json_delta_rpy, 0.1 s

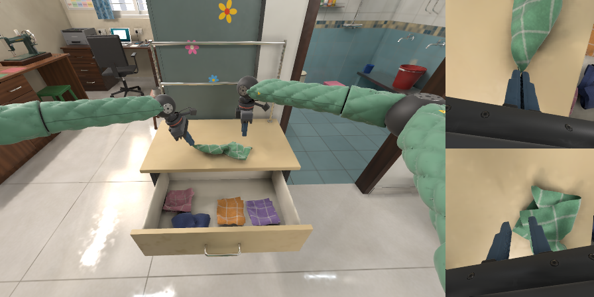R 860 -99 881, -3 0 -100, -100 -1 3, 28. L 807 146 857, 11 -39 -92, -99 -4 -10, 2. Base. Head 0 39. Camera 150 1 1363, 77 0 -64, 0 -100 0

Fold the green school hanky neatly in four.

{"right": {"position": {"x": -1.6, "y": 2.8, "z": -7.4}, "rotation": {"roll": 0.0, "pitch": 1.3, "yaw": 0.1}, "grip": 0.24}, "left": {"grip": 0.04}}
